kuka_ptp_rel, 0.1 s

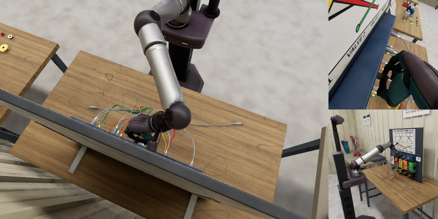R joints 0 65 63 44 86 -102 -47, 732 102 296, 33 -2 -94, -5 -100 0, 1, tips 17 34 106, 18 57 108, 7 45 63, -10 43 56, -22 42 51. Torso joints 699. Base. Camera 836 254 998, -34 -14 -93, -39 92 0

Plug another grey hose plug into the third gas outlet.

GRIP(0.0)
SET_thumb({thumb_x -0.5, thumb_y -6.5, thumb_z 3.0})
SET_index({index_x -1.0, index_y 6.5, index_z 3.0})
